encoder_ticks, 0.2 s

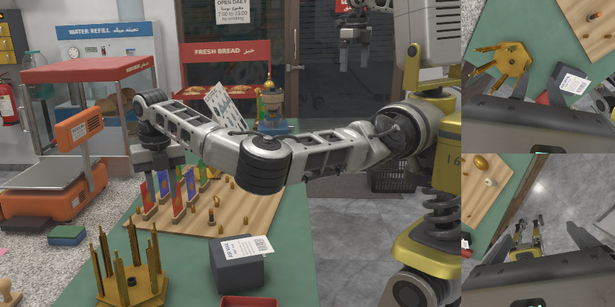R joints 154 37 -126 89 -43 101 -139, 389 -217 416, 0 0 -100, 0 -100 0, 110. L joints 138 85 -124 81 -86 102 -26, 372 555 223, 4 -3 -100, -37 -93 1, 36. Torso joints 462. Base. Camera -345 942 603, 72 -60 -34, -65 -76 -5
3804,2470,616,3061,1559,3201,462,110,3614,3011,640,2967,1065,3212,1748,36,462,0,0,2048

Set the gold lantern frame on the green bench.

3805,2470,616,3062,1559,3201,462,110,3572,3009,627,2902,1045,3176,1810,36,462,0,0,2048
